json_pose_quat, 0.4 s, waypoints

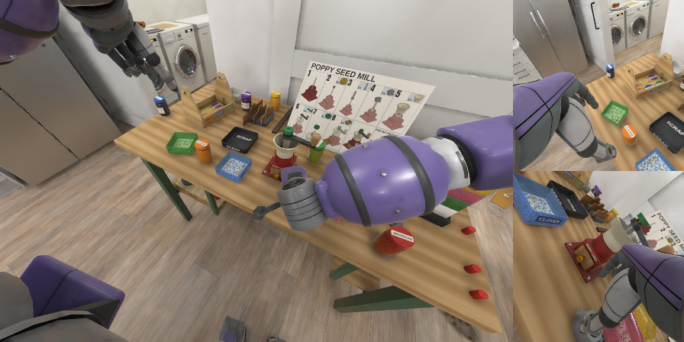R 438 14 76, 23 -17 -96, 93 33 17, 51, tips 15 1 125, 15 93 125, 6 43 75, -10 40 66. L 428 328 357, 32 -13 -94, -36 -93 0, 44, tips 15 -6 124, 15 -87 125, 6 -44 74, -10 -40 66. Base. Head 18 49. Camera 138 24 501, 62 21 -76, 31 -95 0
{"right": {"position": [0.438, 0.014, 0.076], "rotation": [0.147, 0.579, 0.802, -0.001], "gripper": 0.051, "thumb": [0.015, 0.001, 0.125], "index": [0.015, 0.093, 0.125], "middle": [0.006, 0.043, 0.075], "ring": [-0.010, 0.040, 0.066]}, "left": {"position": [0.428, 0.328, 0.357], "rotation": [0.033, 0.967, -0.181, 0.174], "gripper": 0.044, "thumb": [0.015, -0.006, 0.124], "index": [0.015, -0.087, 0.125], "middle": [0.006, -0.044, 0.074], "ring": [-0.010, -0.040, 0.066]}, "base": [0.000, 0.000, 0.000], "head": [0.320, 0.861]}

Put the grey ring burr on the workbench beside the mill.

{"right": {"position": [0.437, -0.011, 0.077], "rotation": [0.275, 0.423, 0.860, -0.082], "gripper": 0.052, "index": [0.015, 0.092, 0.125]}, "left": {"position": [0.428, 0.329, 0.357], "gripper": 0.045, "thumb": [0.015, -0.005, 0.125], "middle": [0.006, -0.043, 0.075], "ring": [-0.011, -0.040, 0.066]}}
